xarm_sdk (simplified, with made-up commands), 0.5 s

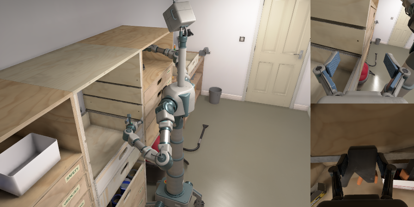R 690 -513 575, 96 25 -14, 18 -89 -41, 65. L 269 197 285, 24 -97 -3, -97 -24 9, 96. Base. Camera -436 1490 1216, 34 -81 -48, -92 -38 -1
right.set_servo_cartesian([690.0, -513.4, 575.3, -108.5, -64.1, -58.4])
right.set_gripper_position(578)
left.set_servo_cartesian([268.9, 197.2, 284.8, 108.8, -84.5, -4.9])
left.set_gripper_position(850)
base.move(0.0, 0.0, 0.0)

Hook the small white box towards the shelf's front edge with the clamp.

right.set_servo_cartesian([604.0, -549.8, 580.7, -108.9, -62.5, -53.5])
right.set_gripper_position(490)
left.set_servo_cartesian([267.8, 197.2, 285.1, 107.1, -84.6, -3.2])
base.move(0.0, -0.1, 0.0)
